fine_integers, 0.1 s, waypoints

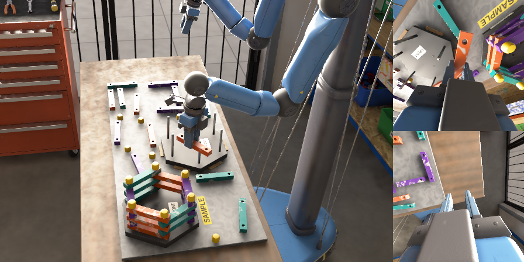R 397 -439 1115, 23 -17 -96, -2 -99 17, 32. L 491 231 1041, 3 0 -100, 74 67 3, 21. Base. Camera 743 1385 2020, -18 -76 -62, -98 19 4
39749,-43899,111488,29519,34,3525,3192,49083,23111,104105,12665,28443,238,2095,0,0,0

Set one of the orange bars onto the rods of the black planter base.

39733,-43860,111462,29590,62,3596,3192,49934,18541,104825,9420,29430,131,0,14,-13,-1
